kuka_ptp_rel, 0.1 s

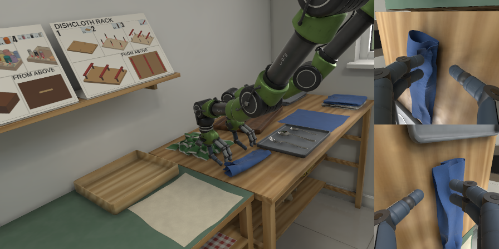R joints -13 33 47 -1 -77 -167, 555 -93 41, -60 0 -80, -80 0 60, 36, tips 0 -28 146, 12 26 147, -12 26 147. L joints -14 33 46 -1 -76 -167, 556 87 41, -60 0 -80, 80 -1 -60, 36, tips 0 27 145, 12 -26 147, -12 -26 147. Torso joints 714. Base. Camera -179 923 635, 70 -62 -35, -69 -71 -12

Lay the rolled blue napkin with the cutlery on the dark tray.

L: PTP_REL {A1 0.00, A2 0.02, A3 -0.05, A4 0.00, A5 0.02, A6 0.00}
L: GRIP(36.0)
